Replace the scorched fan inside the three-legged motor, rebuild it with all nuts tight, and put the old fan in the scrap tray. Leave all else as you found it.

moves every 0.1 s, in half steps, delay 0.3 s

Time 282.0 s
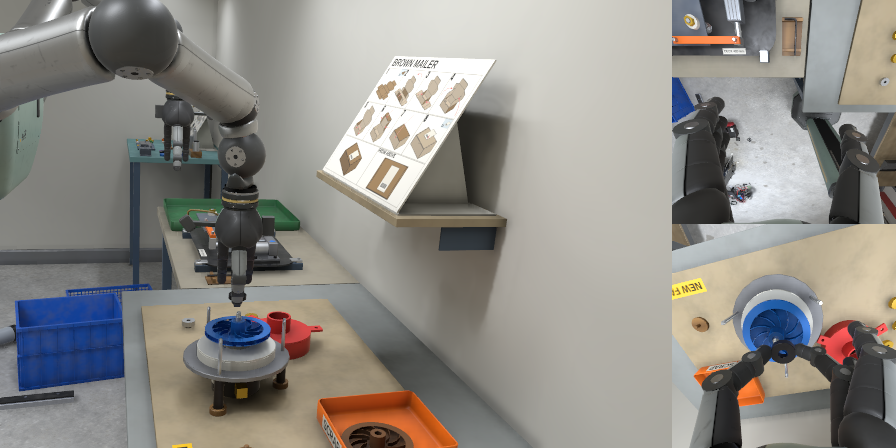C513 R470596511500600500484500599024t500477645i523578645m500519646r477580645e443496447 L410563656501600500524500403126t500576645i523426647m500426647r477426647e340462665

hold
hold
hold
hold
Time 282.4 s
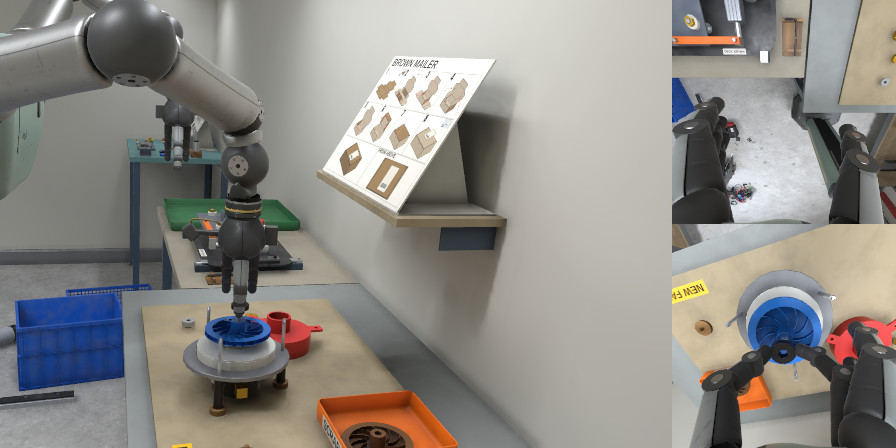C513 R470598510500600500486500599024t500477645i523578645m500519646r477580645e443497447 L410563657501600500524500403126t500576645i523426647m500426647r477426647e340462665

R496500501
R495504503
R495506503
R496508499
R499510498
R499510498
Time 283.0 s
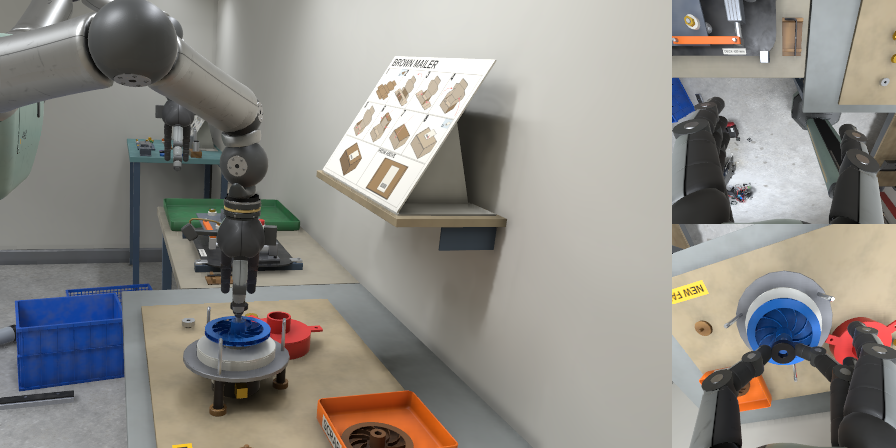C513 R470599511500600500486500599024t500477645i523578645m500519646r477580645e444497448 L410563657501600500524500403126t500576645i523426647m500426647r477426647e340462665

R498510499
R498510499
R498508499
R498508499
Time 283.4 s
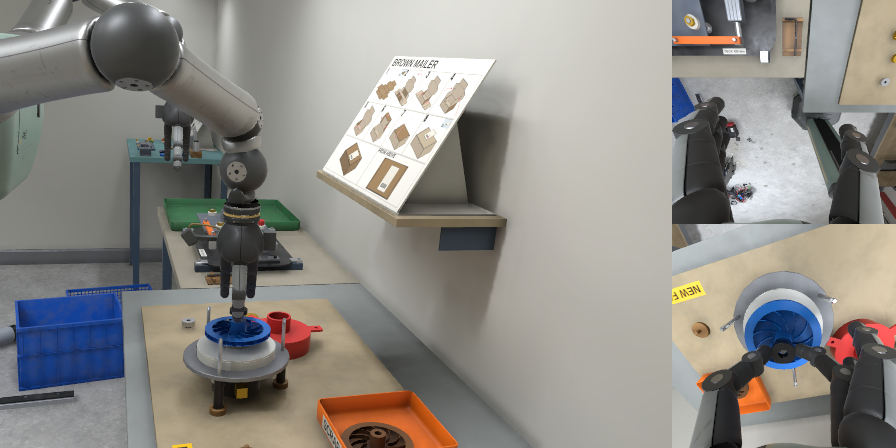C513 R470601510500600500486500599024t500477645i523578645m500519646r477580645e444499448 L410563657501600500524500403126t500576645i523426647m500426647r477426647e340462665

R498508499
R498506499
R498502499
hold
